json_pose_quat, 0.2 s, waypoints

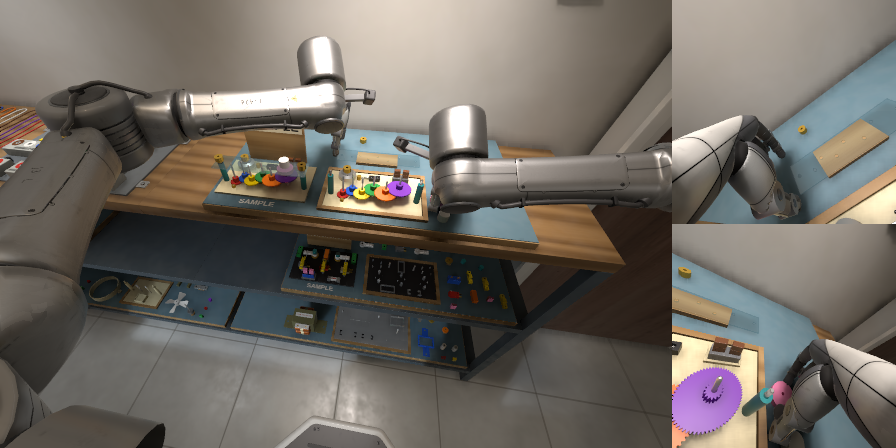R 615 -141 885, 0 0 -100, 87 -50 0, 17, tips 16 27 122, 18 73 123, 7 47 74, -11 43 66. L 744 102 929, 2 0 -100, -100 1 -2, 37, tips 13 -14 134, 16 -87 136, 7 -47 80, -11 -44 71. Base. Camera 135 13 1296, 67 11 -74, 16 -99 0
{"right": {"position": [0.615, -0.141, 0.885], "rotation": [0.000, -0.867, -0.499, 0.000], "gripper": 0.017, "thumb": [0.016, 0.027, 0.122], "index": [0.018, 0.073, 0.123], "middle": [0.007, 0.047, 0.074], "ring": [-0.011, 0.043, 0.066]}, "left": {"position": [0.744, 0.102, 0.929], "rotation": [0.009, -0.705, 0.709, -0.007], "gripper": 0.037, "thumb": [0.013, -0.014, 0.134], "index": [0.016, -0.087, 0.136], "middle": [0.007, -0.047, 0.080], "ring": [-0.011, -0.044, 0.071]}, "base": [0.000, 0.000, 0.000]}

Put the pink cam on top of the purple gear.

{"right": {"gripper": 0.002, "thumb": [0.016, 0.030, 0.121], "index": [0.019, 0.070, 0.123], "middle": [0.007, 0.047, 0.071], "ring": [-0.011, 0.044, 0.064]}, "left": {"thumb": [0.012, -0.014, 0.134]}}
